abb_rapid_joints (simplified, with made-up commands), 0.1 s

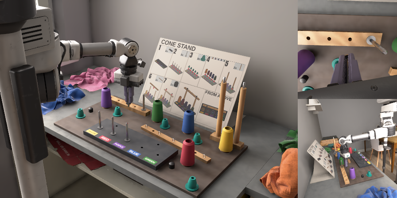R joints -61 83 95 79 97 83 147, 796 212 74, 1 0 -100, 25 -97 0, 7. Torso joints 688. Base. Camera -161 -653 687, 71 56 -43, 63 -78 1
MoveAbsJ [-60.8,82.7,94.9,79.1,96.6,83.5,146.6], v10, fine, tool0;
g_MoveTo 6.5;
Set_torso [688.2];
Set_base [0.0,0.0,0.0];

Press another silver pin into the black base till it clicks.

MoveAbsJ [-64.1,82.8,96.0,91.2,97.3,84.0,137.8], v500, fine, tool0;
g_MoveTo 0.0;
